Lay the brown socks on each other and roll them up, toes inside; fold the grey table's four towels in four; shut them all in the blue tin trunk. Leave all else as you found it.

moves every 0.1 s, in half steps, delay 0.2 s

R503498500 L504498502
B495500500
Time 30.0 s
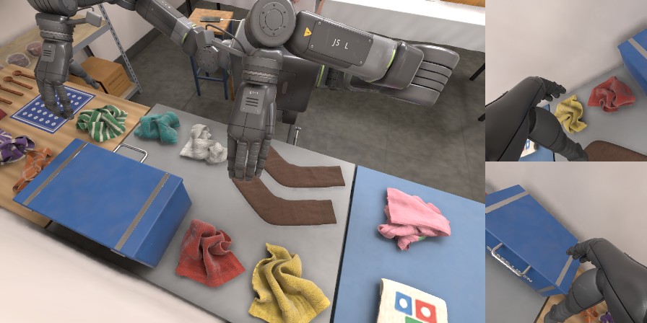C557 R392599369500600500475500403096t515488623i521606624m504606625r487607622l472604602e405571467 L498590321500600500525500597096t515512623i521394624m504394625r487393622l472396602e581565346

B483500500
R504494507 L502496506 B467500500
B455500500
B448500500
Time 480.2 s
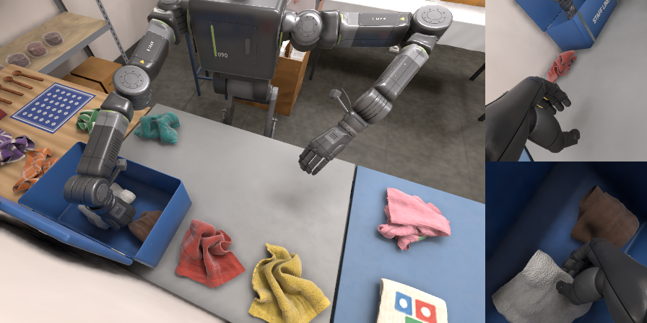C557 R397671320439575527568566470010t515535624i521559626m504560626r488558622l472559609e420604385 L550644349485598491584518551040t515480624i521426625m504426625r487425622l472423609e627582421

R498494504501500504500t500499500i500501500m500500499r500501500l500503500
R498494504501500504500t500496500i500505500m500505500r500506500l500507500
Rt500501500i500501500m500502500r500502500l500502500
R498496504501500502500t500495500i500506500m500507500r500507500l500507500
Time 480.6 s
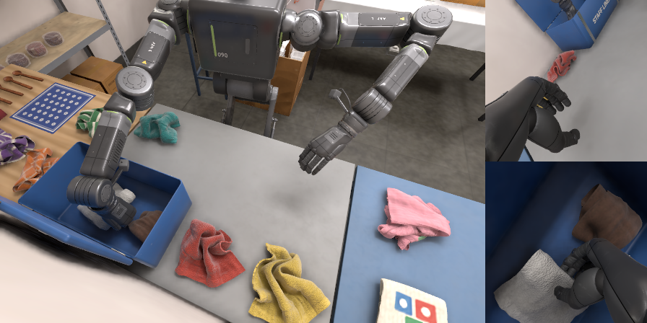C557 R396671321437572528566569471022t515527625i521565626m504564626r488565622l472566609e421604385 L550644349485598491584518551040t515480624i521426625m504426625r487425622l472423609e627582421

Rt501500500i500501500m500501500r500501500l500501500
R495500504498500494500t500495500i500505500m500505500r500505500l500505500
R493498504495500488500t500499500i500501500m500501500r500500499l500501500
R490496506493500485500t500494500i500506500m500506500r500505500l501506500
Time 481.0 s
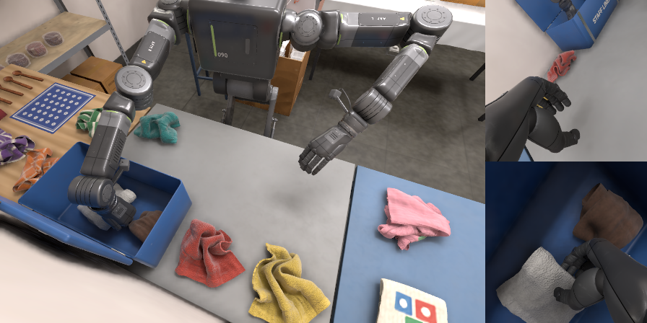C557 R396670321436571529565571471028t515525625i521569626m504569626r488570622l472571610e419603385 L550644349485598491584518551040t515480624i521426625m504426625r487425622l472423609e627582421

R492498507493500485500t500499500i500501500m500500499r500501500l501500500e446476514
R490498506493500485500t500494500i500505500m500505500r500506500l500505500
R491498505494500487500t500499500i500500499m500501500r500501500l500501500
R493496504494500487500t500494500i500505500m500506500r500505500l500506500
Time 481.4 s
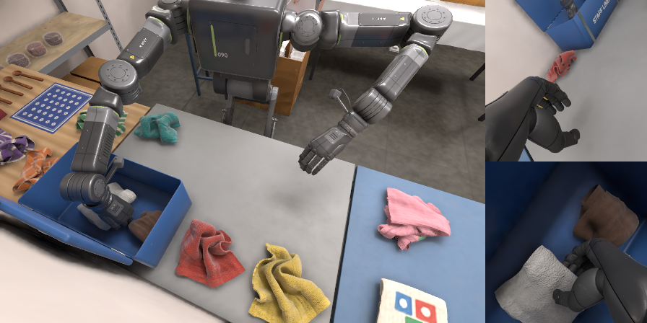C557 R395671321443578526571563468036t515521625i521573626m504572625r488573621l473575610e409599388 L550644349485598491584518551040t515480624i521426625m504426625r487425622l472423609e627582421

R492498507495500488500t500499500i500501500m500501500r500501500l500501499
R491498505495500488500t500494499i500506500m500506500r500506500l500505499
R491498505495500491500t501499500i500501500m500501500r500501500l500501500
R494500505t501494500i500506500m500506500r500506500l501504500
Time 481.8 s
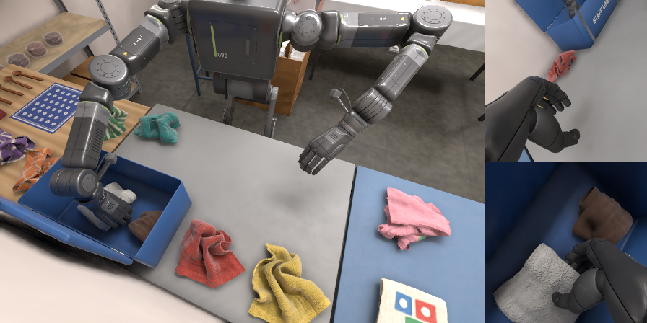C557 R394671322449583523576556466045t514517625i521576625m504577625r488577621l473579610e404598390 L550644349485598491584518551040t515480624i521426625m504426625r487425622l472423609e627582421

R494502505497500497500t500498500i500502500m500501500r500501500l500502500
R495502504t500496500i500504500m500504500r500504500l500504500
R495502504
Rl500502500
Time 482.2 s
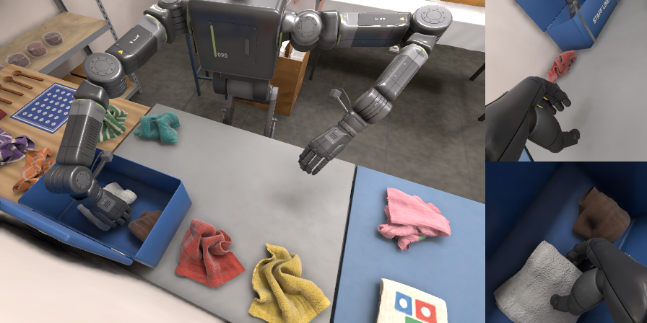C557 R393671322453586521578552465054t515513625i521581625m504581625r487582621l473583609e401598391 L550644349485598491584518551040t515480624i521426625m504426625r487425622l472423609e627582421

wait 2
R495502504t500502500i500499500m500498500r500498500l500498500
R495504504t500505500i500497500m500499500r500494500l500494500
R493504504502500499500t501514499i500493500m500496500r500494500
R493506504t501524496i500487499m500493499r500495500l500496500
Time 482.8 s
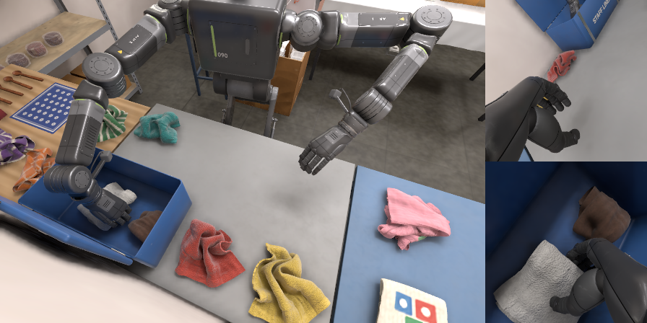C557 R393671322453586521578551465057t515511625i521583625m504583625r487584621l473585609e400598392 L550644349485598491584518551040t515480624i521426625m504426625r487425622l472423609e627582421

R495504504500500500500t502528493i500484497m500490498r500495500l500496500
R495502504t501521494i500486497m500490498r500493500l500493500
R497500503t500508498i500492499m500492499r500491500l500491500
R498502501501500502500t500500501i500495500m500496501r500493500l500493500
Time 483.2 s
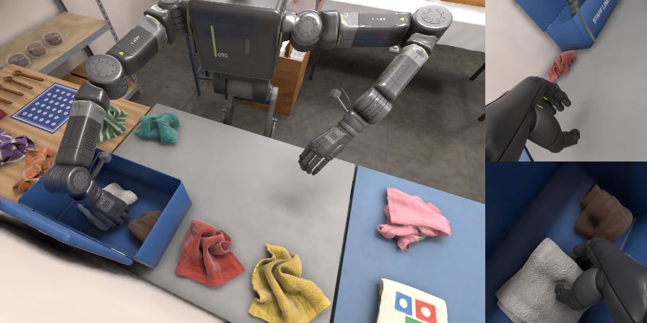C557 R392672323454586521579551465024t516534621i521570624m504576624r487576621l472578609e401599391 L550644349485598491584518551040t515480624i521426625m504426625r487425622l472423609e627582421

R501502502501500504500t500497502i500497500m500498501r500494500l500494500
R500502503501500504500t500496502i500497500m500498501r500496500l500496500
R500502503501500504500t500496501i500498500r500496500l500497500
R500502503503500503500t500499500i500498500m500498500r500497500l500497500
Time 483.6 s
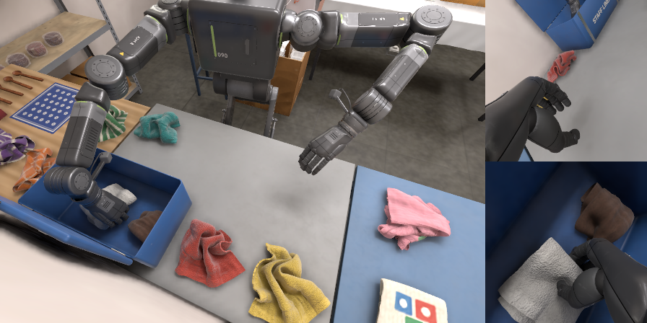C557 R392673322453585521578552465017t516536622i521566624m504569624r487567622l472569609e402599391 L550644349485598491584518551040t515480624i521426625m504426625r487425622l472423609e627582421

R501502502503500503500t500501500i500498500m500498500
R501500502502500506500t500504500i500497500
R500502503502500506500t501511497i500494499m500497499r500499500
R500502503504500507500t502519493i499489497m500494498r500498500l500499500
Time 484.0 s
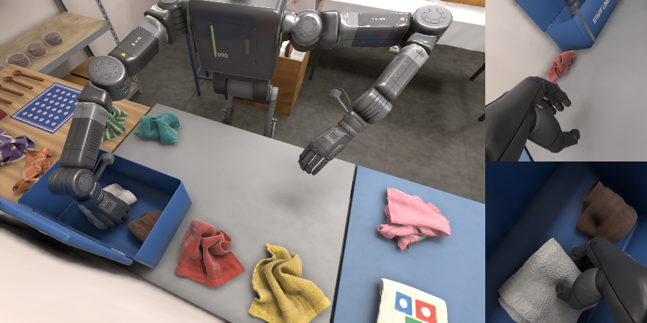C557 R392673322450584523577554466019t515532623i521565624m504567625r487563622l472565609e403600390 L550644349485598491584518551040t515480624i521426625m504426625r487425622l472423609e627582421

R500502503504500507500t503521492i499488496m500493498l500498500
R501504502503500510500i499488496r500498500
R501504502503500510500t503519492i500488496m501494498r500498500l500498500
R501504502505500512500t503520492i500487496r500498500
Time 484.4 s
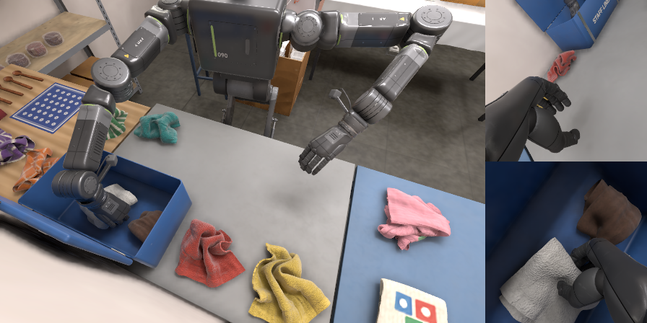C557 R392673322446580525573560467011t515537622i520562624m504563624r487562622l472563609e407600389 L550644349485598491584518551040t515480624i521426625m504426625r487425622l472423609e627582421

Rr500498500l500498500
Rt503521492m500494499r500498500
Rt503520492r500498500
Rt503521491i499486495l501499500
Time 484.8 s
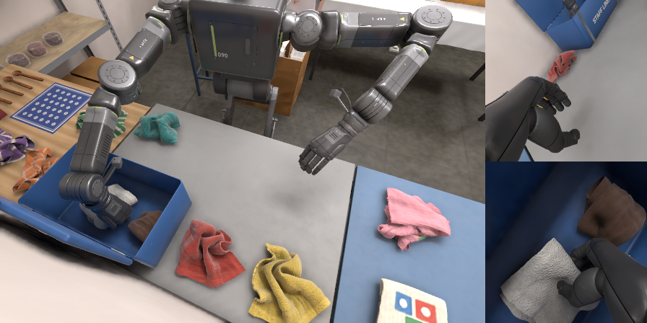C557 R393673322441576526570564468010t515537622i521561624m504562624r487560622l472561609e410601388 L550644349485598491584518551040t515480624i521426625m504426625r487425622l472423609e627582421

Rt503522491m500494498r500498500l501498500
hold
R495504504l500499500
Rm501493498
hold
Rt503523491
Ri500485495r500498499
Rt503523490
Rm500493497l500499500
hold
Ri499485495
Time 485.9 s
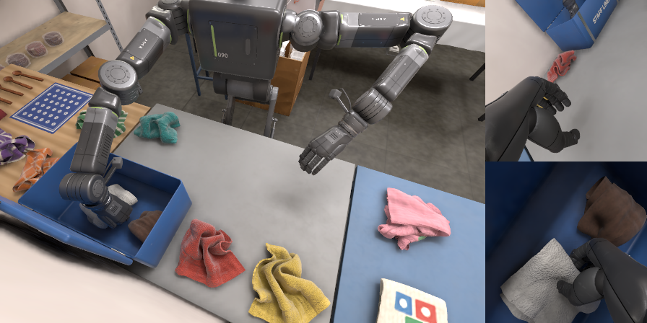C557 R393673322441576526570564468009t515537623i521561625m504561625r487557622l473558609e410601388 L550644349485598491584518551040t515480624i521426625m504426625r487425622l472423609e627582421

R495502504
R494498505t503524490r500498500
R492492507502500499500i499485494m500492497l500499500
R491486508500500497500i499484494
R492480509499500496500
R491474508496500495500
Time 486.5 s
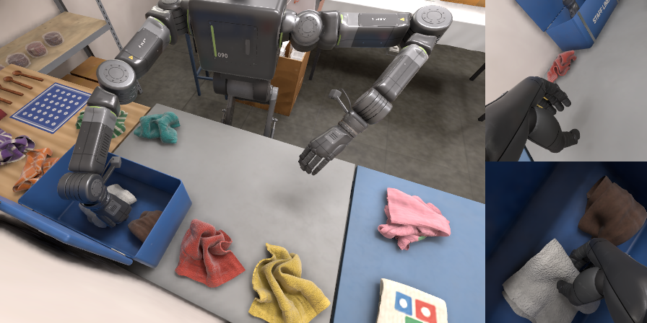C557 R392672323441577527570564469008t515537623i521561625m504561625r487556622l472557609e409601388 L550644349485598491584518551040t515480624i521426625m504426625r487425622l472423609e627582421

R491470508496500495500t503524489
R491470508498500494500
R492470509
R492470509498500494500
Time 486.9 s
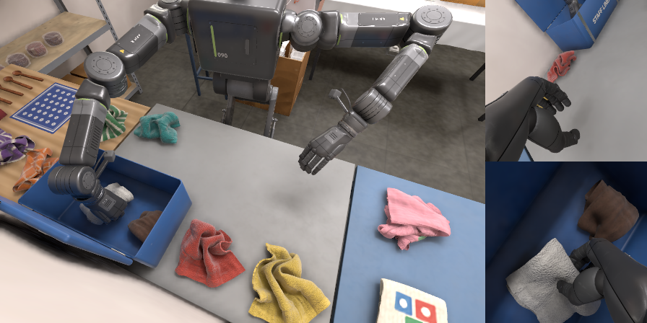C557 R391668324444579525572562468008t515538623i521561625m504561625r487556622l472557609e403596390 L550644349485598491584518551040t515480624i521426625m504426625r487425622l472423609e627582421

R489470509e479472513
R489468509498502494500
R492466509498502494500
R494464508498500494500
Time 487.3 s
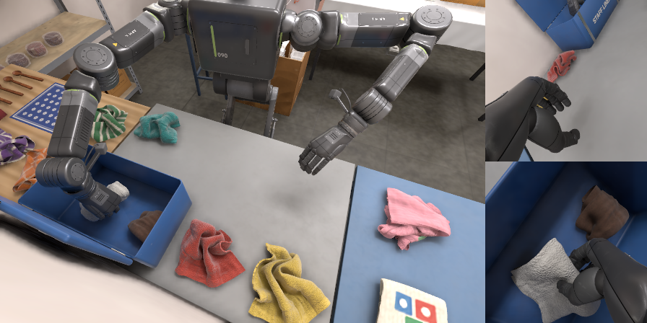C557 R389662325446581524574559467008t515538623i521561625m504561625r487556622l472557609e398592393 L550644349485598491584518551040t515480624i521426625m504426625r487425622l472423609e627582421

R495458507496500495500
R498456507498500494500
R500450506
R502448506499500496500
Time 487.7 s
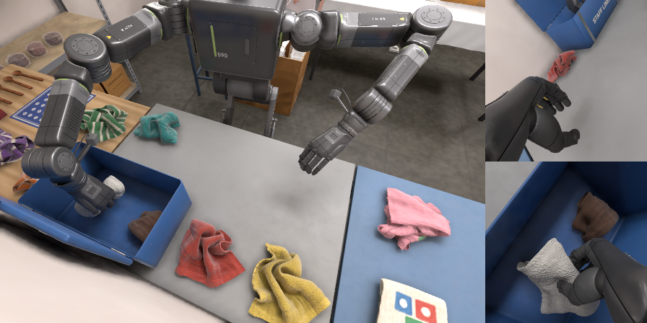C557 R388655326449583523576555466008t515538623i521561625m504561625r487556622l472557609e394587395 L550644349485598491584518551040t515480624i521426625m504426625r487425622l472423609e627582421

R504446505498500494500
R502444506498500494500
R502444506498500494500
R504444505498500494500e496470511
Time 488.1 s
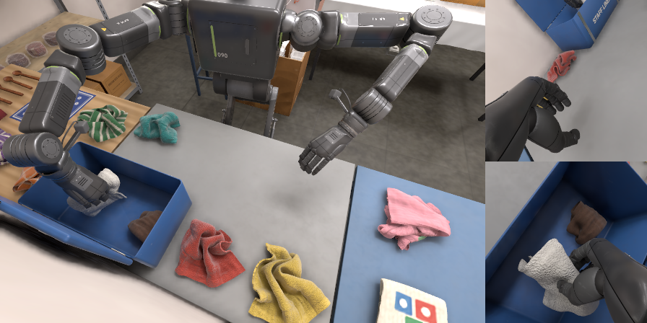C557 R389645327452585522578552465008t515538623i521561626m504561625r487556622l472557609e391582397 L550644349485598491584518551040t515480624i521426625m504426625r487425622l472423609e627582421

R502446506498500494500r501498499e498468507
R502446506498500494500
R507444505498500494500
R511444504498502494500t503523490
